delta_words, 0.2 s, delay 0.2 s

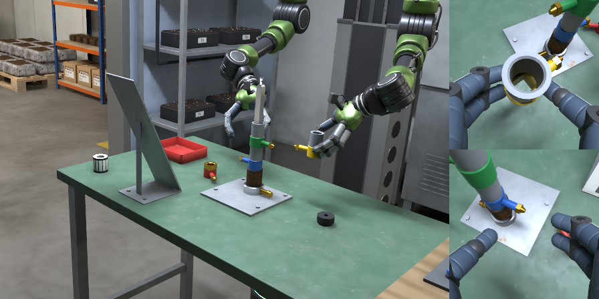R 77 418 1388, -15 72 -67, -98 -1 21, 56, tips 0 -37 145, 12 36 146, -12 36 146. L 255 406 1256, -68 72 -17, -25 0 97, 31, tips 0 24 145, 12 -23 146, -12 -25 146. Base. Camera 563, 2 32 95, 100 -5 0

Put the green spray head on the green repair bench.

R right 30 up 25 near 63 tipnear 1 ccw 10 close 6t500503500i500498500m500498500 L right 19 down 96 near 6 ccw 1 tipright 1 close 15t500487496i500509497m500510497 B500500500
